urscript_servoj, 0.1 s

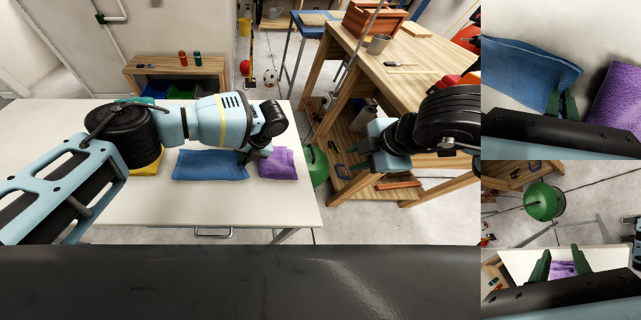R joints 120 72 -93 133 -106 80 -28, 437 -307 950, 33 0 -94, -94 0 -33, 39. L joints 108 -3 -98 70 79 -99 74, 503 -5 836, 0 35 -94, 1 -94 -35, 8. Torso joints 409. Base. Head 0 55. Camera 184 0 1304, 58 0 -82, 0 -100 0
servoj([2.0915, 1.2637, -1.6165, 2.3251, -1.8490, 1.4025, -0.4867]) # right
rq_move(165) # right
servoj([1.8879, -0.0556, -1.7181, 1.2145, 1.3811, -1.7321, 1.3001]) # left
rq_move(237) # left
set_torso([0.409])
set_base([0.000, 0.000, 0.0000])
set_head([0.0005, 0.9585])

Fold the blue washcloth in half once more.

servoj([2.0919, 1.2623, -1.6162, 2.3243, -1.8485, 1.4033, -0.4861]) # right
servoj([1.8851, -0.0534, -1.7234, 1.2139, 1.3789, -1.7333, 1.2981]) # left
rq_move(238) # left
